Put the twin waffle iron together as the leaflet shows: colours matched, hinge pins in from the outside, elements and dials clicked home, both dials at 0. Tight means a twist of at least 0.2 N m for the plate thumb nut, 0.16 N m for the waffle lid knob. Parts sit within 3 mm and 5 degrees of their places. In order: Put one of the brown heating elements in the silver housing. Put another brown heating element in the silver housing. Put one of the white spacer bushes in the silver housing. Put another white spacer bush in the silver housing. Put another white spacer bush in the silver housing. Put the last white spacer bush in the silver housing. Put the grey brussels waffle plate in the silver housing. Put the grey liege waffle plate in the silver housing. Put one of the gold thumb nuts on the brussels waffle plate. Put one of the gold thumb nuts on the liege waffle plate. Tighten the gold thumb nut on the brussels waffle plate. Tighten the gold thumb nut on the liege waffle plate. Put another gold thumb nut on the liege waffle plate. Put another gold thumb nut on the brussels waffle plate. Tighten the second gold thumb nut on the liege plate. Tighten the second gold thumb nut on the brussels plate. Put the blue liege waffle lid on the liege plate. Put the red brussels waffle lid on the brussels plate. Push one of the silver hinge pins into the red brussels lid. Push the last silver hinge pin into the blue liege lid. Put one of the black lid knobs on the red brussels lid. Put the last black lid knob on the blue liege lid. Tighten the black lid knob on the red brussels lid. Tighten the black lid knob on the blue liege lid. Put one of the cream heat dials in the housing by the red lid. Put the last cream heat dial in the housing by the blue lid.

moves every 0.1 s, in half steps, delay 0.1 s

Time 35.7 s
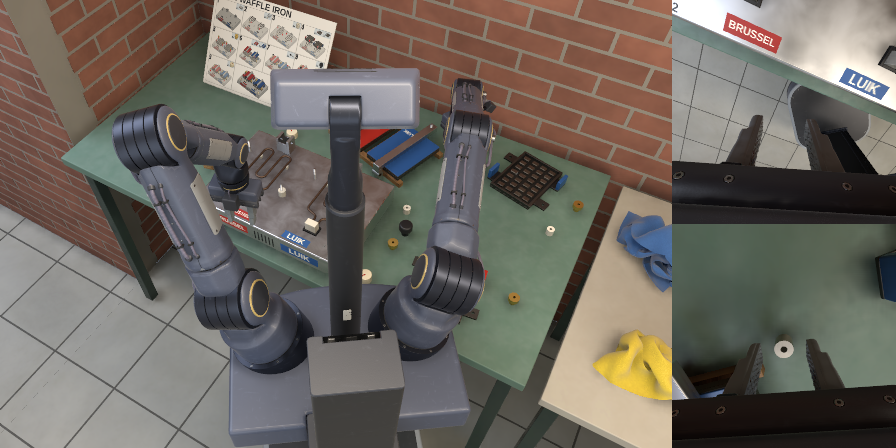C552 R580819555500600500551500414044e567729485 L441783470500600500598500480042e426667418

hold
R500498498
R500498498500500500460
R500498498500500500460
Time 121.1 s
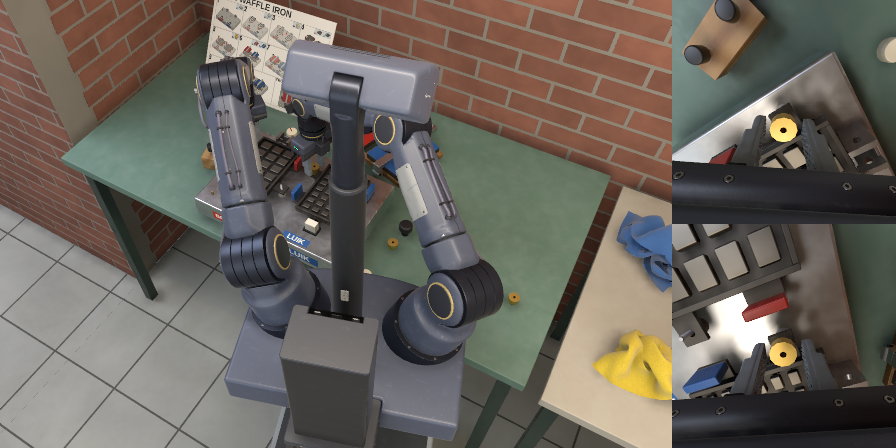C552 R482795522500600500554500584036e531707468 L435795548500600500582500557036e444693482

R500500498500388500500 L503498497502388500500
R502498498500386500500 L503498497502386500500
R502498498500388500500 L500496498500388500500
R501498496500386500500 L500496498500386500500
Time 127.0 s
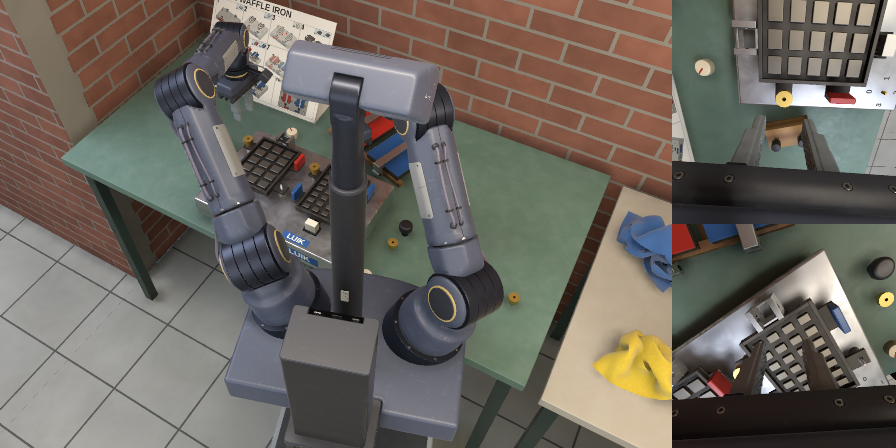C552 R511777515500600501567501426036e541682452 L435769548500600500447500415036e427690473

R593476475498420498500
R593476475500418498500
R593476475500418500500
R589478476498424500500
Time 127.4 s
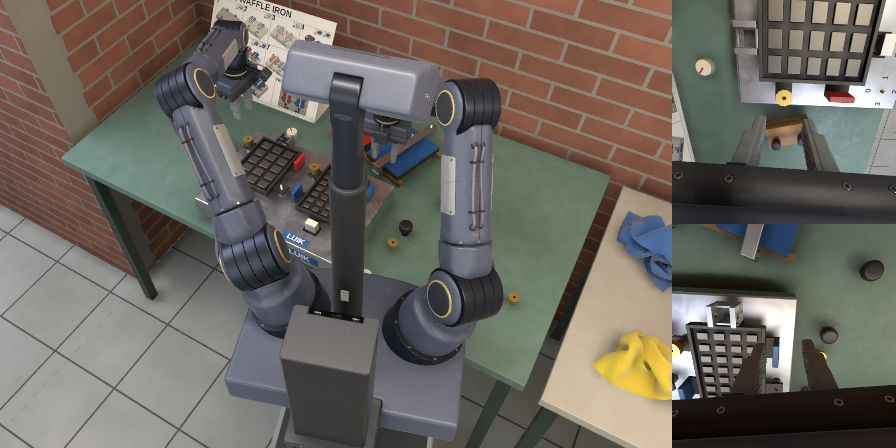C552 R530772510500600501597500477036e559676447 L435769548501600500447500415036e427690473

R576482479498436500500
R552486485500454500500
R529492490500474498500
hold
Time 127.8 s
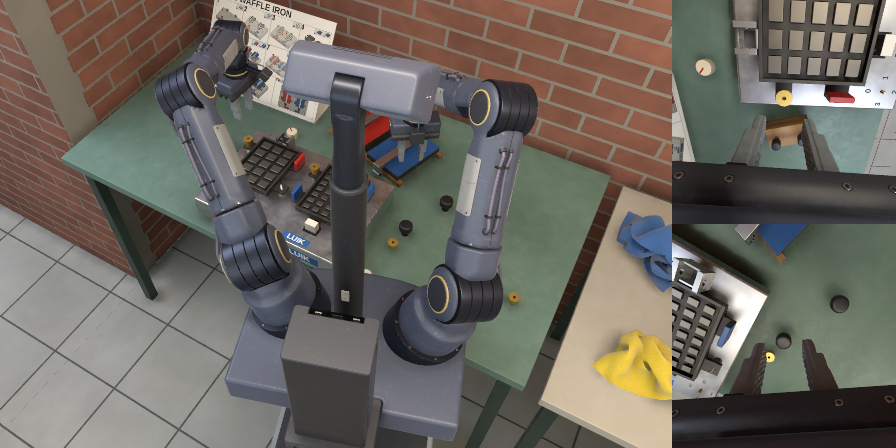C552 R543769507500600500599500513036e569674442 L435769548500600500447500415036e426690473

hold
hold
B499500499
B494504490
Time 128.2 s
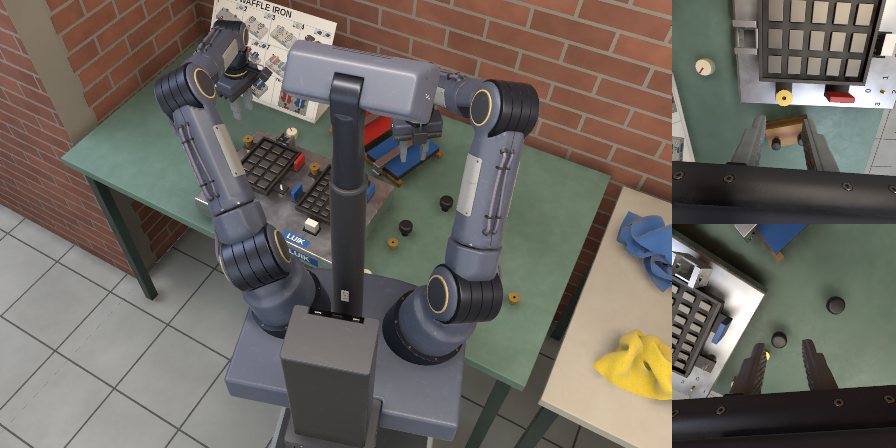C552 R543769507501600500599499513036e568674442 L435769548500600500447500415036e427690473

B486512474
B476520457
B468526444
B465529438
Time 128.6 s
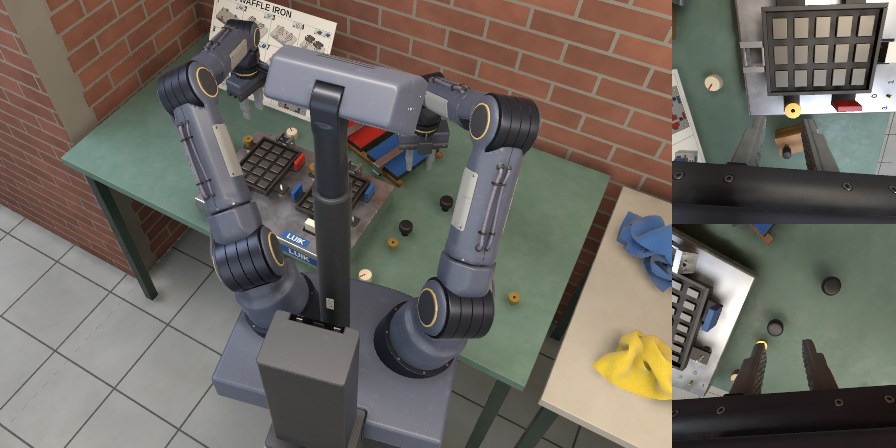C552 R546769495501600500600499502036e564674427 L444769547500600500438500422036e427689473

B464530435
B467527441
L502500500 B473522452
B481515465
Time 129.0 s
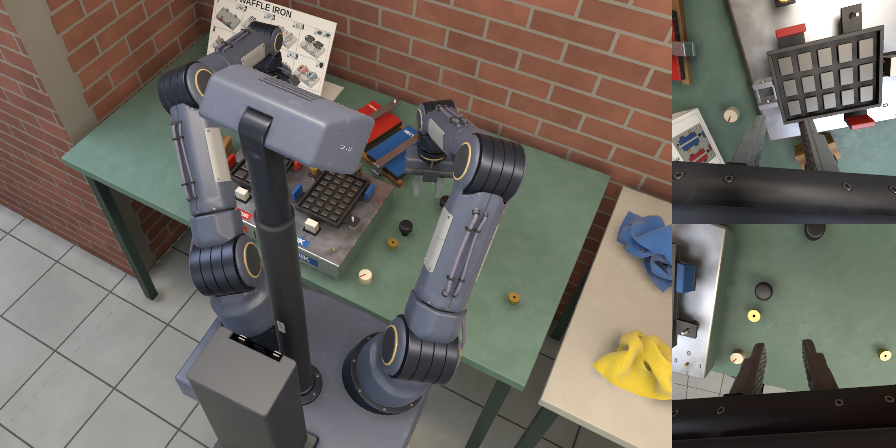C552 R549769475501600500599499484036e555674406 L458769545500600499425500434036e428690475

B491506484
hold
hold
hold
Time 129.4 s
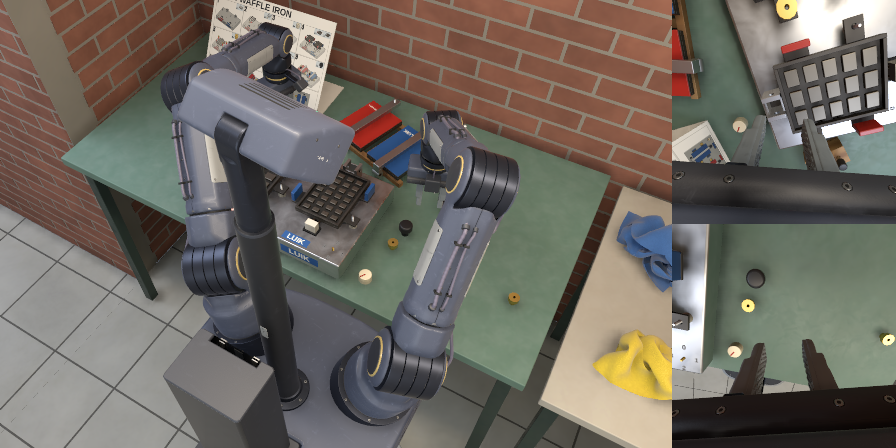C552 R550770472500600500598500481036e554674402 L461769544500600499423500436036e429690475

hold
hold
R500498498
hold
